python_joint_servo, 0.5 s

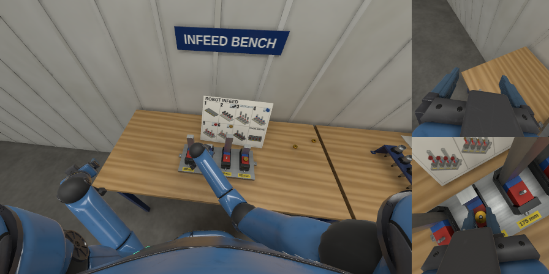R joints -32 16 84 -26 -86 60, 561 -29 84, 43 -25 -87, -49 -87 0, 27. L joints 43 -10 138 0 -75 4, 392 507 265, 58 55 -60, 71 -70 5, 94. Torso joints 783. Base. Camera 104 -2 851, 61 -2 -79, -3 -100 0
right.servo_j([-0.561, 0.280, 1.469, -0.457, -1.495, 1.051])
right.gripper.move(0.027)
left.servo_j([0.750, -0.170, 2.401, -0.003, -1.302, 0.067])
left.gripper.move(0.094)
torso.move(0.783)
base.move(0.000, 0.000, 0.000)

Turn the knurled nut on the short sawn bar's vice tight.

right.servo_j([-0.565, 0.631, 0.904, -0.468, -1.781, 2.019])
right.gripper.move(0.042)
left.servo_j([0.750, -0.168, 2.400, -0.003, -1.302, 0.067])
